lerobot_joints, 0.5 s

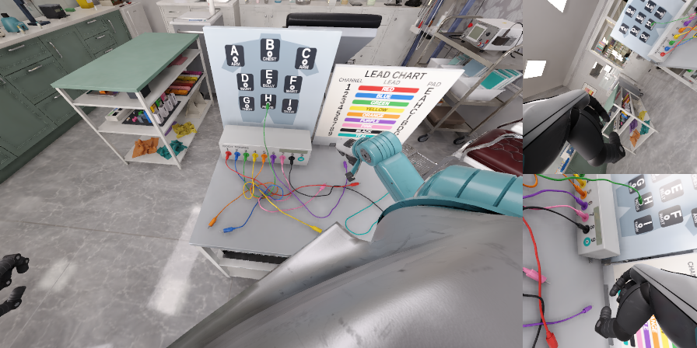R joints -23 31 36 128 17 -73 -8, 312 -550 124, -6 -50 -87, 99 -14 1, 13, tips 17 27 106, 17 66 108, 6 44 74. L joints -9 21 29 128 63 -61 -45, 429 338 182, 55 -6 -83, -71 50 -50, 13, tips 18 -27 107, 17 -67 108, 7 -43 74. Torso joints 349. Base. Head -33 52. Camera 117 -41 598, 51 -34 -79, -55 -84 0
{"right_j1.pos": -22.9, "right_j2.pos": 30.6, "right_j3.pos": 35.8, "right_j4.pos": 128.1, "right_j5.pos": 16.9, "right_j6.pos": -73.2, "right_j7.pos": -8.4, "right_grip.pos": 14, "right_thumb_x.pos": 17.0, "right_thumb_y.pos": 26.9, "right_thumb_z.pos": 106.2, "right_index_x.pos": 17.3, "right_index_y.pos": 66.5, "right_index_z.pos": 107.9, "right_middle_x.pos": 6.4, "right_middle_y.pos": 43.7, "right_middle_z.pos": 73.8, "left_j1.pos": -8.9, "left_j2.pos": 20.5, "left_j3.pos": 29.1, "left_j4.pos": 128.0, "left_j5.pos": 63.4, "left_j6.pos": -60.7, "left_j7.pos": -45.4, "left_grip.pos": 13, "left_thumb_x.pos": 17.9, "left_thumb_y.pos": -27.4, "left_thumb_z.pos": 106.7, "left_index_x.pos": 17.2, "left_index_y.pos": -66.8, "left_index_z.pos": 107.8, "left_middle_x.pos": 6.7, "left_middle_y.pos": -43.2, "left_middle_z.pos": 73.6, "t1.pos": 348.7, "forward.pos": 0.0, "left.pos": 0.0, "turn_left.pos": 0.0, "pan.pos": -33.3, "tilt.pos": 52.0}

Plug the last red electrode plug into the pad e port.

{"right_j1.pos": -27.1, "right_j2.pos": 20.0, "right_j3.pos": 36.3, "right_j4.pos": 120.2, "right_j5.pos": 3.5, "right_j6.pos": -63.0, "right_j7.pos": -3.5, "right_grip.pos": 13, "right_thumb_x.pos": 17.0, "right_thumb_y.pos": 27.0, "right_thumb_z.pos": 106.1, "right_index_x.pos": 17.2, "right_index_y.pos": 66.5, "right_index_z.pos": 107.9, "right_middle_x.pos": 6.4, "right_middle_y.pos": 43.8, "right_middle_z.pos": 74.0, "left_j1.pos": -8.9, "left_j2.pos": 20.5, "left_j3.pos": 29.1, "left_j4.pos": 128.0, "left_j5.pos": 63.3, "left_j6.pos": -60.7, "left_j7.pos": -45.4, "left_grip.pos": 13, "left_thumb_x.pos": 17.8, "left_thumb_y.pos": -27.5, "left_thumb_z.pos": 106.7, "left_index_x.pos": 17.0, "left_index_y.pos": -66.6, "left_index_z.pos": 107.8, "left_middle_x.pos": 6.7, "left_middle_y.pos": -43.2, "left_middle_z.pos": 73.7, "t1.pos": 348.7, "forward.pos": 0.0, "left.pos": 0.0, "turn_left.pos": 0.0, "pan.pos": -33.2, "tilt.pos": 52.0}
